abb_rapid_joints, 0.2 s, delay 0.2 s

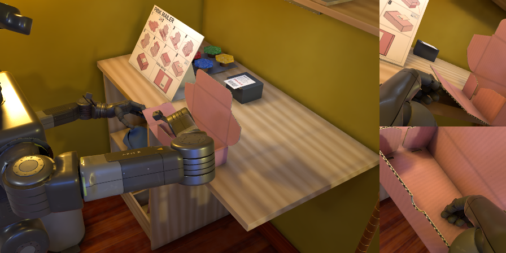R joints 91 19 -110 86 67 -51 59, 520 -11 923, -14 -3 -99, 92 35 -14, 79, tips 15 -1 124, 21 94 125, 4 93 125, -13 95 122, -28 96 107. L joints 3 35 1 81 125 -43 -29, 491 291 917, 30 -90 -30, -93 -20 -32, 60, tips 15 -9 125, 21 -84 126, 4 -84 125, -12 -85 122, -27 -87 109. Torso joints 357. Base. Camera -66 -849 1797, 47 67 -58, 83 -55 4
T_ROB_R: MoveAbsJ [90.5,18.9,-110.0,85.7,66.8,-51.0,58.7], vmax, fine, tool0;
T_ROB_R: g_MoveTo 79.0;
T_ROB_R: Set_thumb [15.2,-0.7,124.3];
T_ROB_R: Set_index [21.2,93.8,125.0];
T_ROB_R: Set_middle [4.1,92.8,124.6];
T_ROB_R: Set_ring [-12.9,94.9,121.9];
T_ROB_R: Set_little [-28.1,95.8,106.7];
T_ROB_L: MoveAbsJ [3.2,34.5,0.8,80.6,125.0,-43.1,-29.5], vmax, fine, tool0;
T_ROB_L: g_MoveTo 59.5;
T_ROB_L: Set_thumb [14.7,-9.3,124.7];
T_ROB_L: Set_index [20.6,-83.8,125.7];
T_ROB_L: Set_middle [3.8,-83.9,125.3];
T_ROB_L: Set_ring [-12.5,-85.0,121.5];
T_ROB_L: Set_little [-27.2,-87.0,109.4];
Set_torso [356.5];
Set_base [0.0,0.0,0.0];

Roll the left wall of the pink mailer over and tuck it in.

T_ROB_R: MoveAbsJ [89.0,18.0,-110.4,83.3,70.1,-51.0,55.7], vmax, fine, tool0;
T_ROB_R: g_MoveTo 87.4;
T_ROB_R: Set_thumb [15.0,-0.2,124.3];
T_ROB_R: Set_index [21.5,94.3,124.7];
T_ROB_R: Set_middle [5.1,110.9,125.6];
T_ROB_R: Set_ring [-12.9,95.6,121.9];
T_ROB_R: Set_little [-28.0,96.4,106.3];
T_ROB_L: MoveAbsJ [9.0,32.2,3.2,74.6,126.5,-54.3,-48.8], vmax, fine, tool0;
T_ROB_L: g_MoveTo 59.9;
T_ROB_L: Set_thumb [14.8,-9.4,124.7];
T_ROB_L: Set_index [21.6,-84.8,124.7];
T_ROB_L: Set_middle [3.8,-83.4,125.8];
T_ROB_L: Set_little [-27.1,-87.0,109.4];
Set_base [-0.1,0.0,0.0];
